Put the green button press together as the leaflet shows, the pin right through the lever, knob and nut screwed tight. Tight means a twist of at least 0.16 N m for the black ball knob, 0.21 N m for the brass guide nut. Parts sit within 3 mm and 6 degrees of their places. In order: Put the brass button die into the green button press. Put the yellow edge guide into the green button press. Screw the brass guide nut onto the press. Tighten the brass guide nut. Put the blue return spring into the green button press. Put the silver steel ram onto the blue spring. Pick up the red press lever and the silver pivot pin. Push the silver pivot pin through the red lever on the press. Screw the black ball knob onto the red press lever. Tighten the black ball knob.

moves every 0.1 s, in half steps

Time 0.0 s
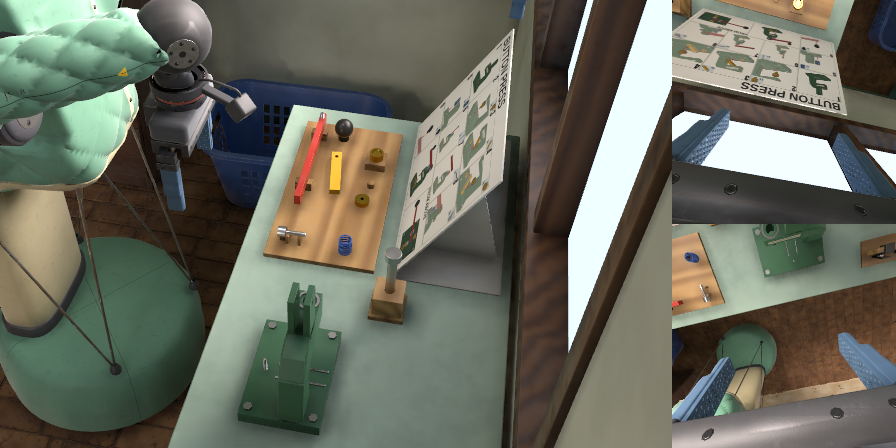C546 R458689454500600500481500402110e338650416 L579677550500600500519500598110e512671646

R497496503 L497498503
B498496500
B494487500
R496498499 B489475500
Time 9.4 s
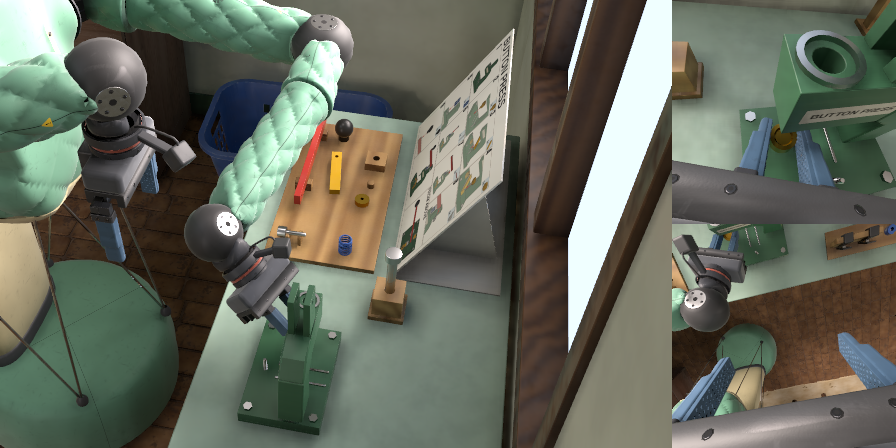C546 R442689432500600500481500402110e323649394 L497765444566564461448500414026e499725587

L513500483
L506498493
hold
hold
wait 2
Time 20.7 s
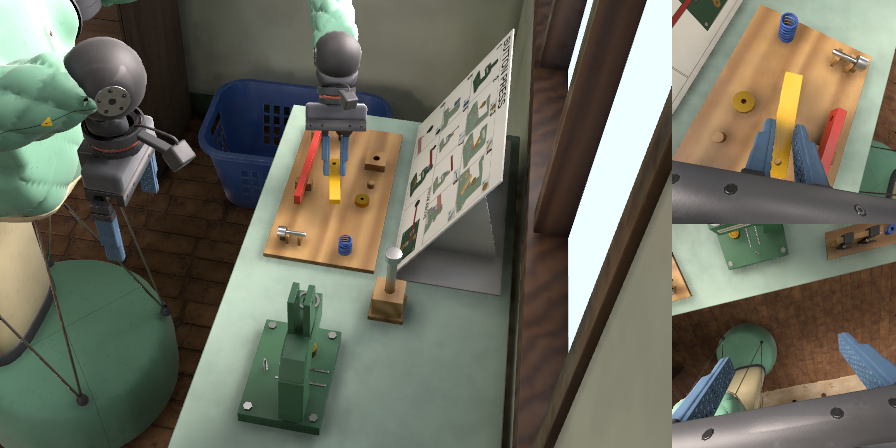C546 R442689432500600500481500402110e322651394 L507763536500583444400498497019e488719693

L476456418508464502500e545448403
L471466398510456503500e551442375
L468476389510450501500
L466484388508448500500
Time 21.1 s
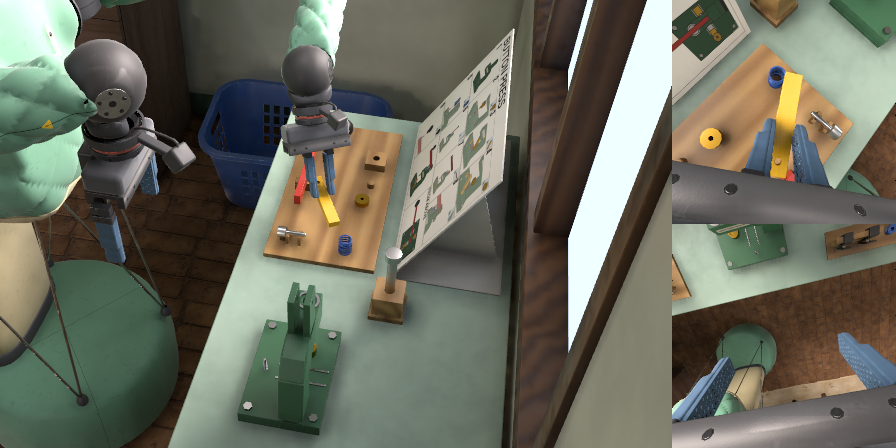C546 R442689432500600500481500402110e323651394 L501757514516587453406498465019e498707669

L465486386504446499500
L467490386502446499500e527470331
L467494386501446496500e516472330
L465496384501446496500e505474320
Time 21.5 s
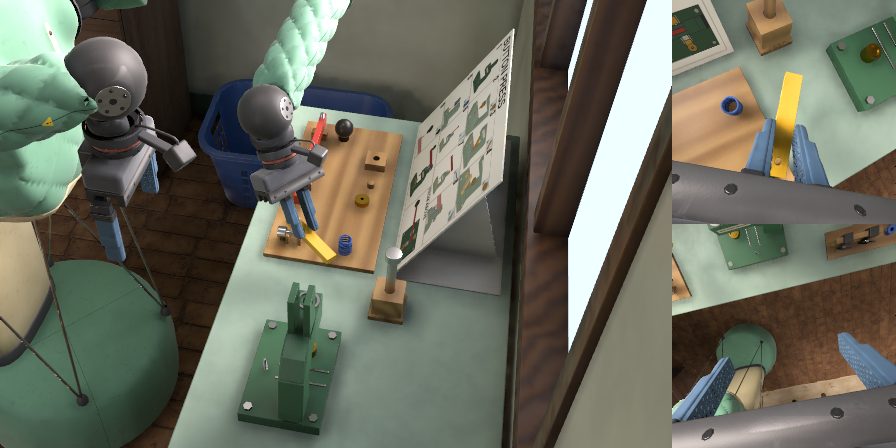C546 R442689432500600500481500402110e323650394 L494756489533588465427500431019e504699635

L465500384500446494500e494484321
L465504386498446493500e484492327
L466508388494448492500e472500325
L468510389493450490500
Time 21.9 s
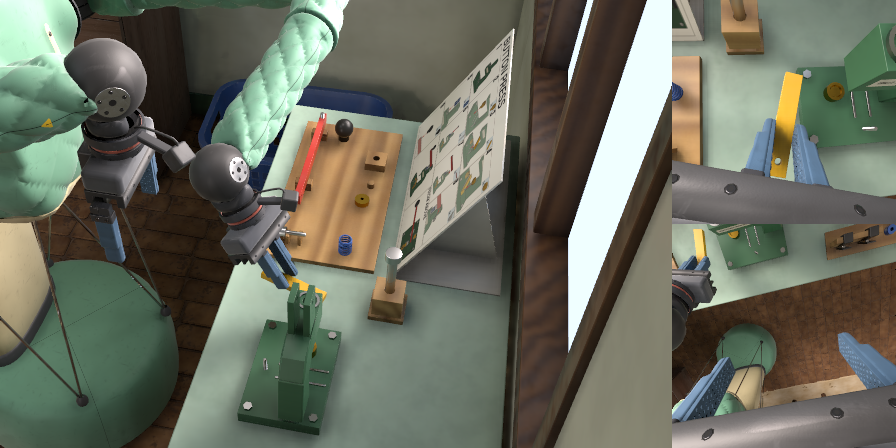C546 R442689432500600500481500402110e323650394 L487758464548585479458501409019e500696599

L474512397495458490500
L482512403496466493500
L497512416495478494500
L506510429497488497500
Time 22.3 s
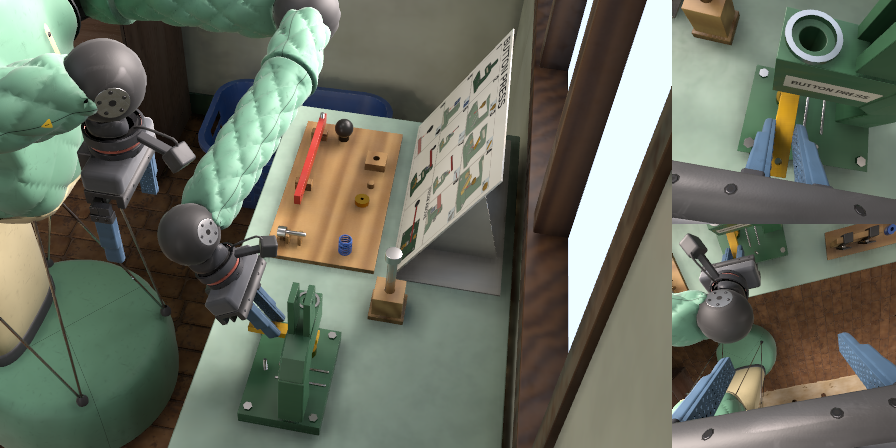C546 R442689432500600500481500402110e323649394 L485761444556582489479501402019e492698572

L513508441
L512506451
L511504470
L506502481
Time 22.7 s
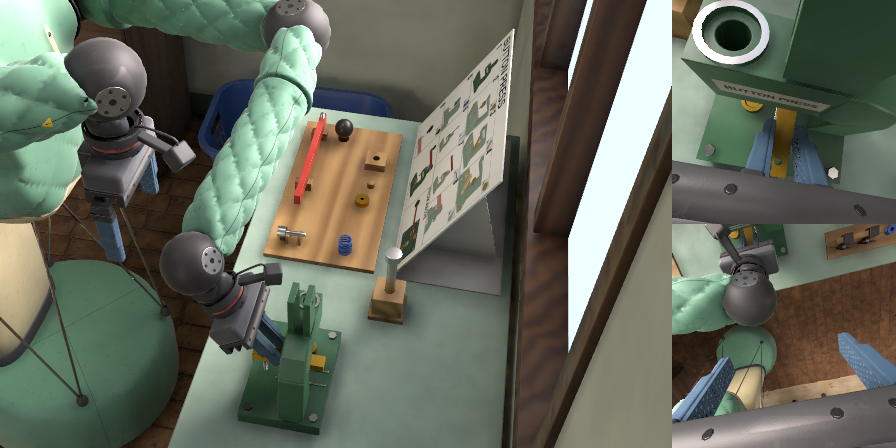C546 R442689432500600500481500402110e323649394 L487763435556582489480500402019e488701563

L502498492
hold
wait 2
L501498504499500498500
L501502504
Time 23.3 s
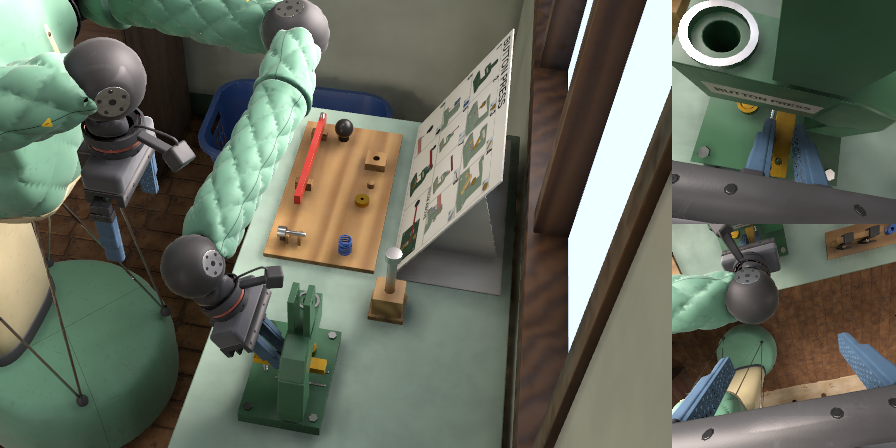C546 R442689432500600500481500402110e323649394 L488764434556582489480500402019e487701562

L501504504
L499506504
L499506502
L499506502499500498500
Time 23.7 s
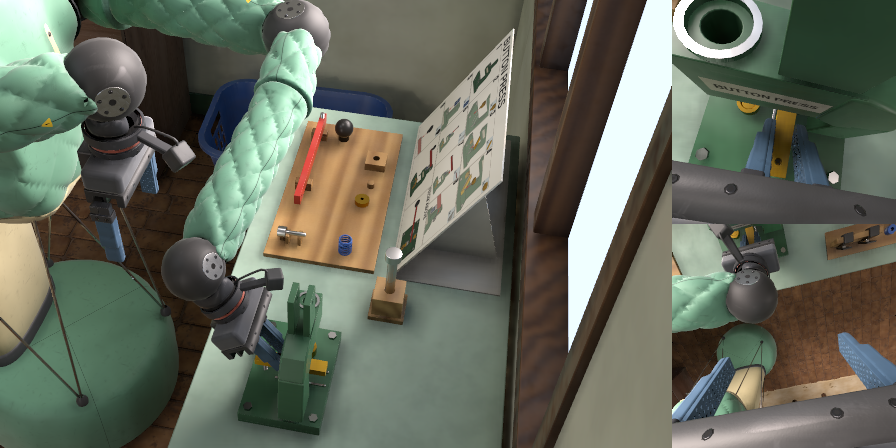C546 R442689432500600500481500402110e323649394 L488765434557582488480500402019e488702562

L498506501499500496500
L497506503499500496500
L497504503499500496500
L499504502
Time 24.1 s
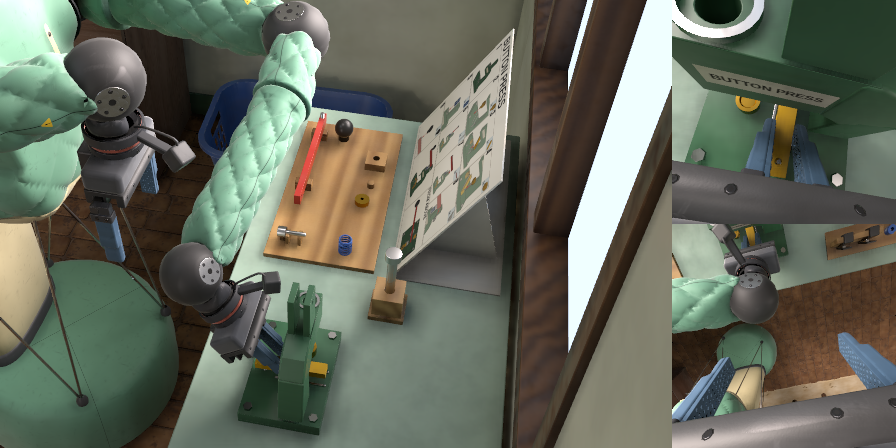C546 R442689432500600500481500402110e323649394 L488767434559580488480500402019e488703562

L498504501499500498500
L498506501
L498506501
L499506504
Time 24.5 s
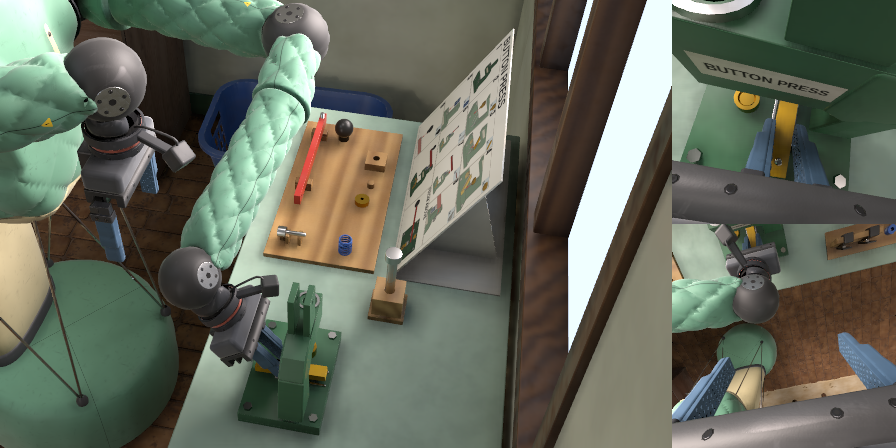C546 R442689432500600500481500402110e323649394 L488769434560579488480500402019e487704561

L499504504501500504500
L499502502502500509500
L499502502
L499502502
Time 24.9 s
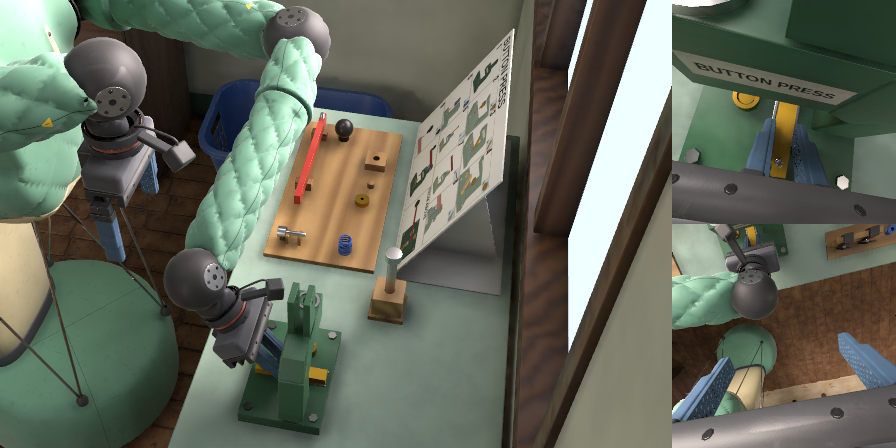C546 R442689432500600500481500402110e323649394 L488771434557582488480500402019e488705562

hold
L498496501
hold
hold
L499496504
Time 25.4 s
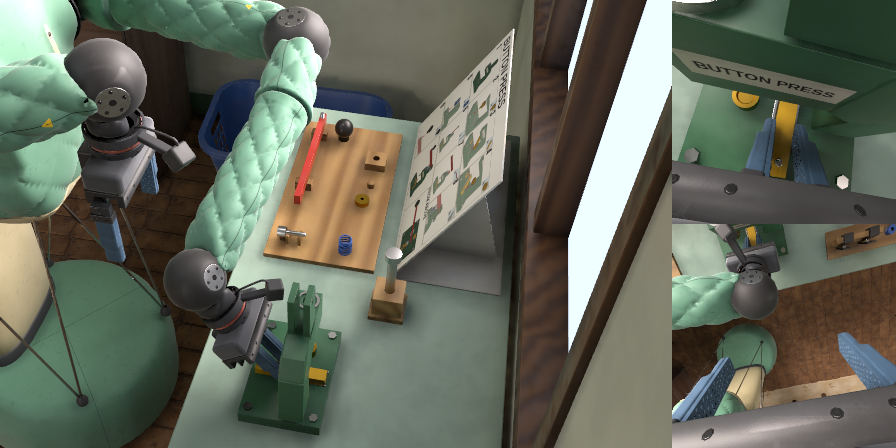C546 R442689432500600500481500402110e323649394 L488771434557582488480500402019e488705562

hold
hold
L499496502500500500512
hold
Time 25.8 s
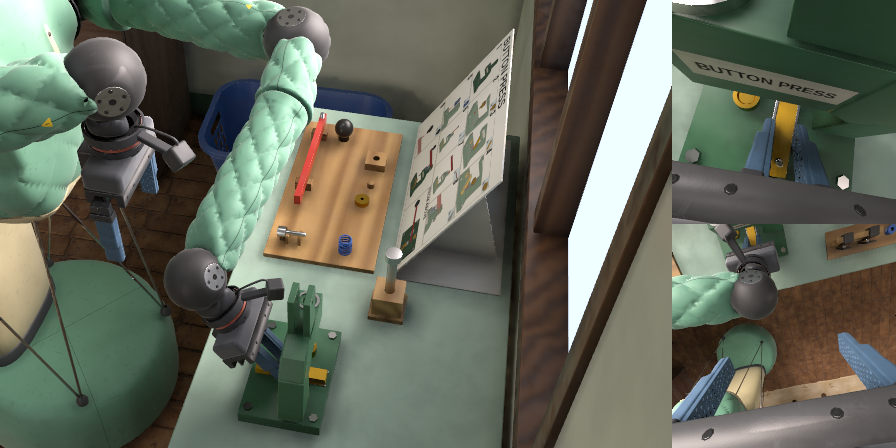C546 R442689432500600500481500402110e323649394 L488771434557582488480500402030e488705562

hold
hold
hold
L495488503
L494478505
